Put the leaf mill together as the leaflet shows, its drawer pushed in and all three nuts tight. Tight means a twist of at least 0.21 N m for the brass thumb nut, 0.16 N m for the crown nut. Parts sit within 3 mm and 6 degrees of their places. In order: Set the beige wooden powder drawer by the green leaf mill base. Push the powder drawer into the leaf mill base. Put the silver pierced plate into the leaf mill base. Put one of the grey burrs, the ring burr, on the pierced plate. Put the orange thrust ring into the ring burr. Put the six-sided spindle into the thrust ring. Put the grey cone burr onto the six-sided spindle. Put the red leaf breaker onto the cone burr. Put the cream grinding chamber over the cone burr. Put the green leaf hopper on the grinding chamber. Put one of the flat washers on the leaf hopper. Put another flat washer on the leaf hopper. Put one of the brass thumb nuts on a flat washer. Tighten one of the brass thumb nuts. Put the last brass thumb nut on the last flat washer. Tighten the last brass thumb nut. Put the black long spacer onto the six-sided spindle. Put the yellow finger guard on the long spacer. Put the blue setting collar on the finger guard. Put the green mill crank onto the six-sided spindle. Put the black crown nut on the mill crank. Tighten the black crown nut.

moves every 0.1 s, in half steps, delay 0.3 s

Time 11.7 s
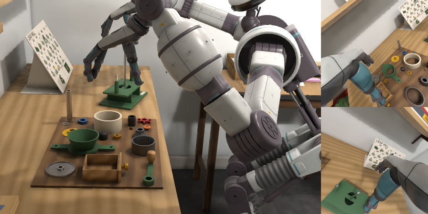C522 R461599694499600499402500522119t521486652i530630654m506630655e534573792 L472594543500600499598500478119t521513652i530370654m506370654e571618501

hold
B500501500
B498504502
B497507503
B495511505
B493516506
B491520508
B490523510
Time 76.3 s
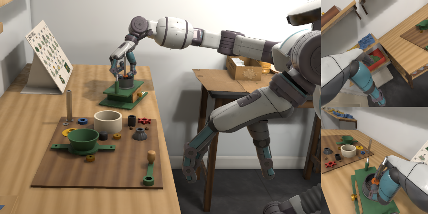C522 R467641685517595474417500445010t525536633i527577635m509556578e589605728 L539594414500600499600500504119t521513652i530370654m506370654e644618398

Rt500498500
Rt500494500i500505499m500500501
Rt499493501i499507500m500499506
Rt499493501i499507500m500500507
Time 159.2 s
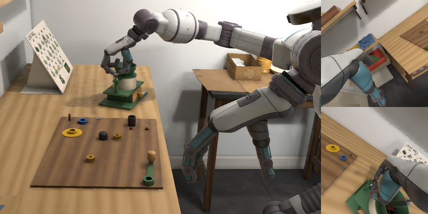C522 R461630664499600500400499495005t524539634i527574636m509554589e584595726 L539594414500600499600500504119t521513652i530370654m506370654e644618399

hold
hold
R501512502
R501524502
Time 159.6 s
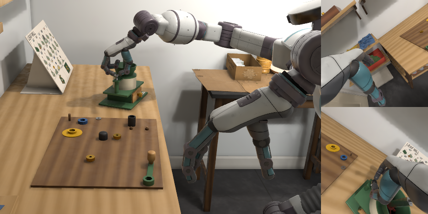C522 R461631664499600500400499495005t524539634i527574636m509554589e584595726 L539594414500600499600500504119t521513652i530370654m506370654e644618398

R501526502
R500518500
R500508500
hold
hold
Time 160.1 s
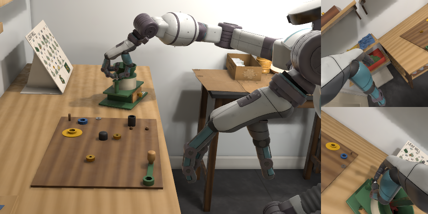C522 R461635664499600500400499495005t524539634i527574636m509554589e585596727 L539594414500600499600500504119t521513652i530370654m506370654e644618398

Rt500501499i500499499
Rt500501500
Rt500499500i500501500
hold
Rt500498500i500502500
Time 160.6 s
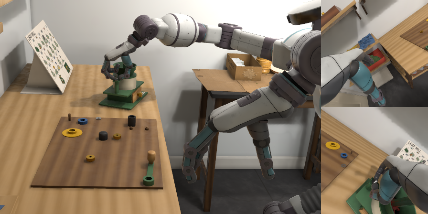C522 R461636664499600500400499495005t524539634i527574636m509554589e585597727 L539594414500600499600500504119t521513652i530370654m506370654e644618398

Rt500496500i499505500m500500502
Rt500494500i499508500
Rt500496500m500500503
Rt500499500
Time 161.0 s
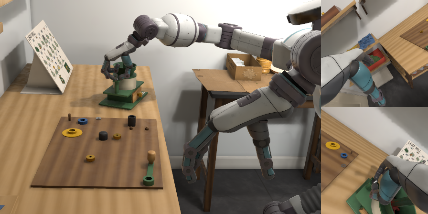C522 R461636664499600500400499495007t524538634i527575636m509554589e585597727 L539594414500600499600500504119t521513652i530370654m506370654e644618398

hold
Rm500500501
hold
hold
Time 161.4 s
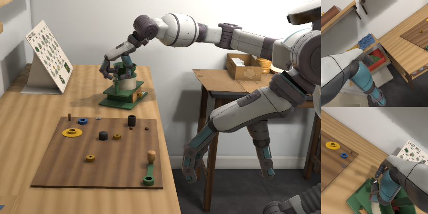C522 R461636664499600500400499495014t524534634i526582636m509554592e585597727 L539594414500600499600500504119t521513652i530370654m506370654e644618399

R500474500
R499452496t500499500
R493446481e481482490
R487468460499502498500e466486482
R479504437499504498500e456496474
R474540422499506498500e445508465
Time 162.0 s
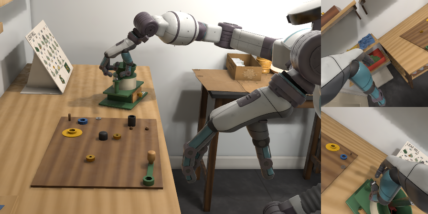C522 R460631664498600500400498495014t524534634i526583636m509554593e584596726 L539594414500600499600500504119t521513652i530370654m506370654e644618399

R472564414500506500500e445518463
R471564412500506500500e439520456
R473562412500506500500e443522457
R471560414500506500500e439522450
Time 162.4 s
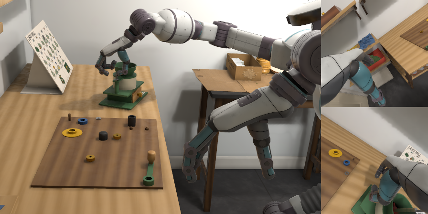C522 R457630653500600499400500497015t524533634i526583636m509554593e576594722 L539594414500600499600500504119t521513652i530370654m506370654e644618398

R473566418500506500500e446524452
R475568426500506500500
R484564448
R493554473501502502500
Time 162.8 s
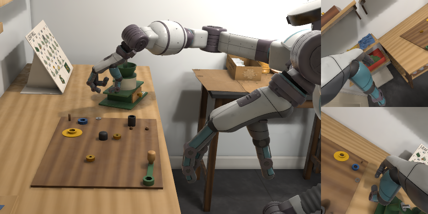C522 R451643635500600499400500501015t524533634i526583636m509554593e564599713 L539594414500600499600500504119t521513652i530370654m506370654e644618398

R498532494
hold
hold
hold
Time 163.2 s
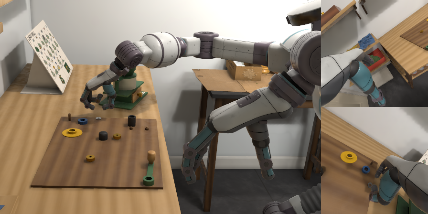C522 R448656624501600499400501504015t524533634i526583636m509554593e557604705 L538594414500600499600500504119t521513652i530370654m506370654e644618398

hold
R500522500
R501542502502500499500
R501546502
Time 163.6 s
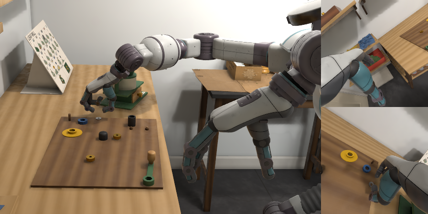C522 R448657624500600499400500504015t524533634i526583636m509554593e557605705 L539594414500600499600500504119t521513652i530370654m506370654e644618398

R498528501
R500514500
Ri500501500
R502506499
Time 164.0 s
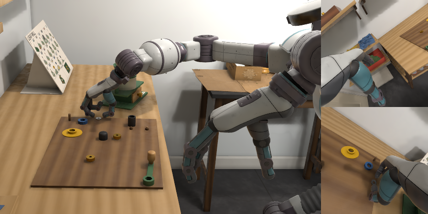C522 R448663624500600500400500504015t524533634i526583636m509554593e557608705 L539594414500600499600500504119t521513652i530370654m506370654e644618398

Rt500502499i500499500e498494499
Rt500505500i500496501
hold
Ri500496501
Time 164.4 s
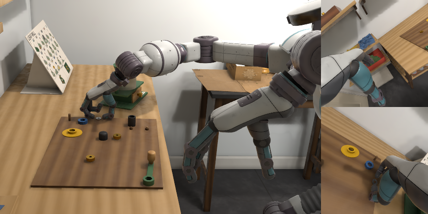C522 R448665624500600500400500505015t524533634i526583635m509554593e557608705 L539594414500600499600500504119t521513652i530370654m506370654e644618398

Ri500496501
Rt500501500i500495501
Rt500502500
Rt500503499i500495500
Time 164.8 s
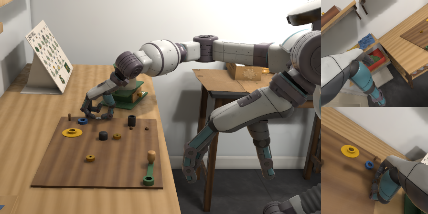C522 R448665624500600500400500505009t524538634i526579635m509554593e557607705 L539594414500600499600500504119t521513652i530370654m506370654e644618398

Rt500504499i500495500
Rt500500499i500499499
Rt501503498i501497498m500500497
Rm500499496
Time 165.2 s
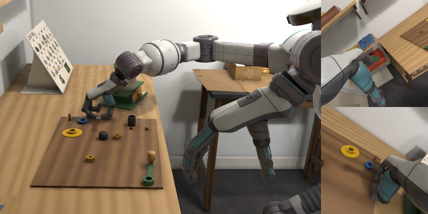C522 R448664624500600500400500505005t524539634i527575635m509554593e557607705 L539594414500600499600500504119t521513652i530370654m506370654e644618398

Rt501504498i501496499
R500498500m500500496
R500490500m500500496
R500484500m500500496
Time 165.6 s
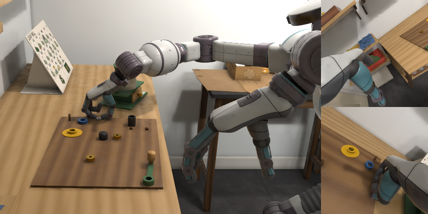C522 R448665624500600500400500505005t524539633i527574635m509554590e557607705 L539594414500600499600500504119t521513652i530370654m506370654e644618398

R500480500m500500496
hold
R500494500m500501497
hold
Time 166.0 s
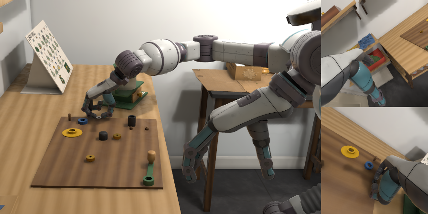C522 R448663624500600500400500504005t524539633i527574635m509554586e557607705 L539594414500600499600500504119t521513652i530370654m506370654e644618398

hold
R500492500t500503499i500497499
R500482500m500500501
R500472500t500502499i500498499m500500502
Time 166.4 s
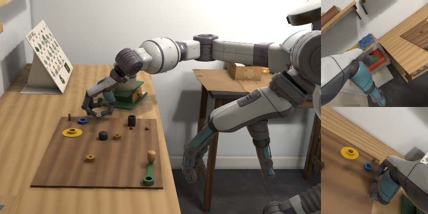C522 R448662624500600500400500504005t524539633i527574635m509555582e557606705 L539594414500600499600500504119t521513652i530370654m506370654e644618398

R500466500m500500503
R501458504m500500503
R504450514m500500503e504474507
R513442540t500501500e523472525
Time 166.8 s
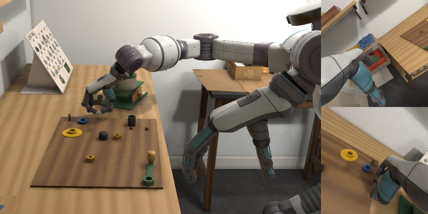C522 R448658624500600500400500504005t524539633i527574636m509555583e557605705 L539594414500600499600500504119t521513652i530370654m506370654e644618398

R522436567500502500500m500500502e539470539
R528434586m500500502e552472548
R528434590500502500500e551472545
R527432588499502498500i500499500e550474541
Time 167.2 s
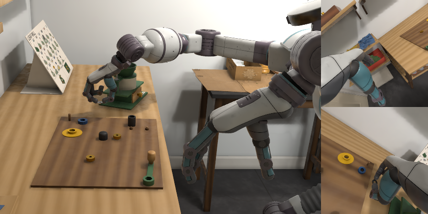C522 R449647629500600500400500505005t524538633i527574635m509555586e559601707 L538594414500600499600500504119t521513652i530370654m506370654e644618398

R526430584499502498500m500500501e549476537
R526428582t501502499e548476535
R526426582500502500500
R526426582i500498499
